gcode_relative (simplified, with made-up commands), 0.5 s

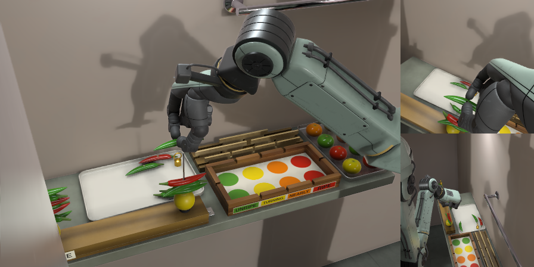R 503 152 870, 14 24 -96, 80 -60 -3, 1, tips 22 42 128, 24 70 131, 8 54 76, -13 51 68. Camera 167 623 1296, 43 -70 -57, -85 -53 1

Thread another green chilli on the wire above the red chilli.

G91 G1 X-11.0 Y3.8 Z-1.4 A0.0 B0.0 C0.0 S0.0
